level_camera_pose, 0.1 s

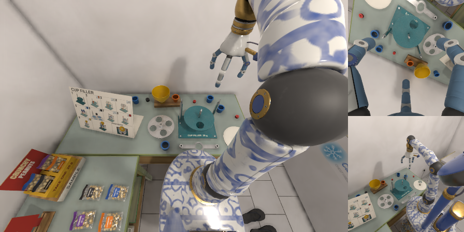R 200 291 405, 0 100 -1, -100 0 1, 118, tips 0 -67 147, 58 33 147, -58 33 147. Base. Camera 757, 0 82 57, 100 0 0
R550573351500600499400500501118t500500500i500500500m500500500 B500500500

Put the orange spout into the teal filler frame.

R544583360500600500400500501103t500505500i491495500m509495500
